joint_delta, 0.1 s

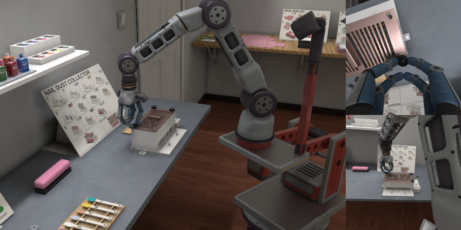R joints 26 25 99 1 56 -45, 811 -236 896, 0 1 -100, 94 33 0, 18, tips 18 -18 146, 18 17 146, -18 7 143, -18 -7 143. Torso joints 276. Base. Camera 1489 954 1530, -55 -73 -40, -80 60 0

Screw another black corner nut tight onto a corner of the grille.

R503491515495493781485t500507497i500491497m500500501r500500501
